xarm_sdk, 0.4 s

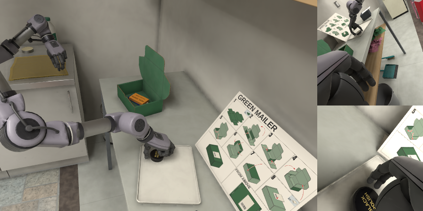R 418 -606 22, 0 0 -100, 85 -53 0, 76, tips 15 1 124, 25 92 126, 5 92 126, -11 40 66, -27 38 59. L 442 135 129, 1 -10 -99, 5 99 -10, 36, tips 15 -21 124, 23 -72 125, 5 -72 125, -11 -40 66, -27 -38 60. Base. Camera -92 -976 722, 65 49 -59, 64 -77 7
right.set_servo_cartesian([417.7, -605.6, 22.4, -180.0, -0.1, 58.2])
right.set_gripper_position(669)
right.move_thumb(14.6, 1.1, 124.4)
right.move_index(24.6, 91.8, 125.6)
right.move_middle(5.0, 91.6, 125.6)
right.move_ring(-11.3, 40.4, 65.9)
right.move_little(-27.1, 37.7, 59.1)
left.set_servo_cartesian([442.0, 134.8, 128.7, -174.1, 1.0, 177.3])
left.set_gripper_position(318)
left.move_thumb(15.0, -21.0, 124.0)
left.move_index(22.7, -71.9, 125.2)
left.move_middle(5.0, -71.9, 125.5)
left.move_ring(-11.3, -40.3, 65.6)
left.move_little(-27.1, -37.7, 59.6)
base.move(0.0, 0.0, 0.0)

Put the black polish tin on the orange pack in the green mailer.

right.set_servo_cartesian([417.7, -605.6, 19.4, -180.1, 0.0, 58.1])
right.set_gripper_position(672)
right.move_thumb(14.7, 1.9, 124.4)
right.move_index(24.9, 92.3, 125.5)
right.move_middle(5.0, 92.2, 125.6)
right.move_ring(-11.5, 40.7, 65.3)
right.move_little(-27.5, 38.1, 58.4)
left.set_servo_cartesian([442.1, 134.9, 128.7, -174.1, 1.0, 177.4])
left.set_gripper_position(317)
left.move_thumb(14.6, -20.4, 124.1)
left.move_index(22.9, -71.8, 125.2)
left.move_middle(5.0, -72.4, 125.6)
left.move_ring(-11.6, -40.3, 65.3)
left.move_little(-27.1, -37.7, 59.7)
base.move(0.2, -0.1, 0.0)
